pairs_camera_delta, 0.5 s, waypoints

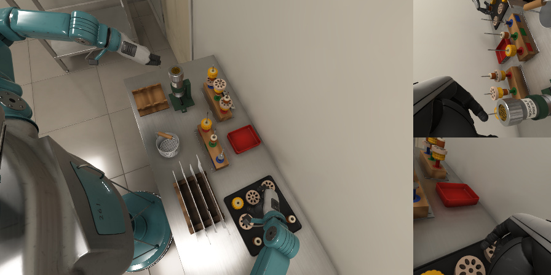R 178 225 744, -30 23 92, 53 -76 37, 44, tips 15 6 124, 15 87 126, 6 44 74. L -190 -279 721, 28 -22 93, -88 -44 17, 14, tips 15 -26 125, 16 -67 126, 6 -44 74. Base. Camera 822, 5 -41 -91

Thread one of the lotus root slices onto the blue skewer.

R: position x=+5 y=+7 z=+44 rotation rx=-0.2 ry=+0.0 rz=+0.0 grip=-1 thumb thumb_x=+0 thumb_y=+1 thumb_z=+0 index index_x=+0 index_y=+0 index_z=+0 middle middle_x=+0 middle_y=+0 middle_z=+0 | L: grip=+1 thumb thumb_x=+0 thumb_y=+0 thumb_z=+0 index index_x=+0 index_y=+0 index_z=+0 middle middle_x=+0 middle_y=+0 middle_z=+0 | base forward=+0 left=+0 turn_left=+0.0
